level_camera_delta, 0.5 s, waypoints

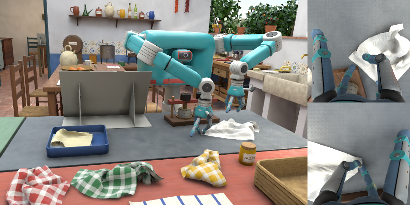R 240 438 1134, -1 100 0, -79 -1 62, 0, tips 0 -6 124, 96 0 109, 0 8 124, -92 0 112. L 433 375 1309, 1 100 0, 79 -1 -61, 28, tips 0 20 123, 93 0 112, 0 -21 123, -92 0 112. Base. Camera 452, 1 26 96, 100 -4 0

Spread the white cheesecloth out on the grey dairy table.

R499502500500500500499t500517488i497500502m500470478r498500499 L500500500500500500499t500501501i503500496m500500500r496500496
